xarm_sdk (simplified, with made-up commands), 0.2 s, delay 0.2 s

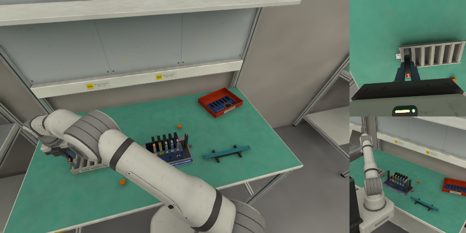R 411 610 96, 0 -6 -100, 19 -98 6, 13. Base. Camera 4 146 775, 68 -4 -73, -5 -100 0
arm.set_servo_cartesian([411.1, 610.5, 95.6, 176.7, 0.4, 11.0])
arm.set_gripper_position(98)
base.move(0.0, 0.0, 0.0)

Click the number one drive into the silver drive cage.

arm.set_servo_cartesian([410.5, 613.1, 155.1, 176.8, 0.3, 11.0])
arm.set_gripper_position(0)
base.move(-0.2, 0.0, 0.0)
